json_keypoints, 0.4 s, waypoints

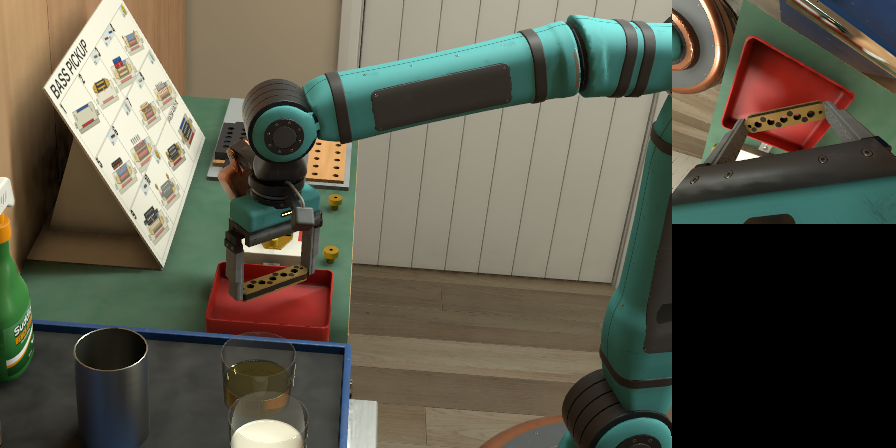R 587 143 58, 0 0 -100, 73 68 0, 104. Camera 448 1371 858, 4 -86 -50, -99 -9 7
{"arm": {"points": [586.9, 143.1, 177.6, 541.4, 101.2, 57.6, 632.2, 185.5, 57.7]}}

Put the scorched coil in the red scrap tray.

{"arm": {"points": [587.1, 141.6, 173.1, 546.4, 104.1, 53.1, 627.6, 179.5, 53.2]}}
